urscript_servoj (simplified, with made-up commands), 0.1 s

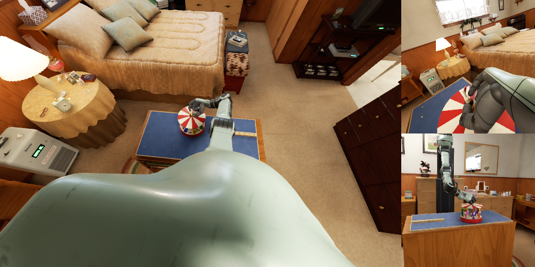R joints -8 45 25 61 -84 -42, 595 298 951, -65 45 -61, 57 82 -2, 11, tips 22 35 128, 24 78 130, 8 52 89, -13 49 79. Torso joints 762. Base. Head 21 62. Camera 68 24 1726, 45 17 -88, 37 -93 0
servoj([-0.1424, 0.7875, 0.4404, 1.0575, -1.4592, -0.7411])
rq_move(231)
set_thumb([0.022, 0.035, 0.128])
set_index([0.024, 0.078, 0.130])
set_middle([0.008, 0.052, 0.089])
set_ring([-0.013, 0.049, 0.079])
set_torso([0.762])
set_base([0.000, 0.000, 0.0000])
set_head([0.3742, 1.0807])

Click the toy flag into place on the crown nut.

servoj([-0.1323, 0.8112, 0.4021, 1.0575, -1.4504, -0.7555])
set_index([0.023, 0.078, 0.131])
set_ring([-0.013, 0.049, 0.080])
set_base([0.000, 0.000, -0.0002])
set_head([0.3724, 1.0812])
